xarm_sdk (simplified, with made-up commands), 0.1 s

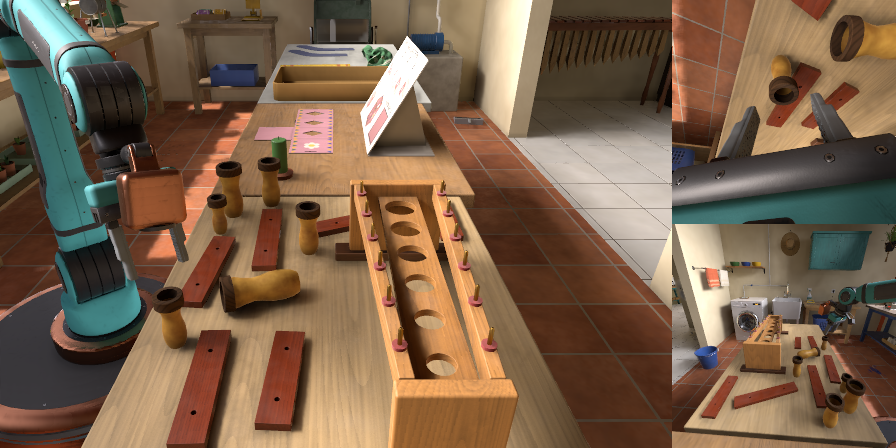R 379 -466 135, 19 -28 -94, 83 56 0, 60. Camera 581 -1050 506, 7 87 -48, 100 -8 0
arm.set_servo_cartesian([379.1, -465.6, 134.6, -179.9, 19.8, 124.2])
arm.set_gripper_position(466)

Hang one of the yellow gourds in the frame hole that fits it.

arm.set_servo_cartesian([379.5, -467.3, 128.2, -179.7, 19.8, 124.3])
